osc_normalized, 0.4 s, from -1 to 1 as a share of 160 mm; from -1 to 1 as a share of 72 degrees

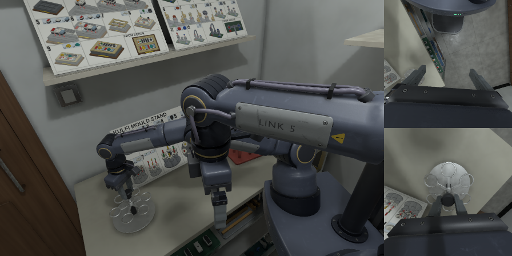R 668 -261 129, 0 0 -100, 49 87 0, 30. L 377 25 376, 0 0 -100, 0 100 0, 110. Base. Camera 424 317 727, -5 -86 -51, -99 11 -9

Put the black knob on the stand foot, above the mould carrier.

[0.003, 0.005, -0.100, 0.000, 0.000, 0.000, 1.00, -0.003, 0.001, 0.001, 0.000, 0.000, 0.000, -1.00, 0.000, 0.000, 0.000]
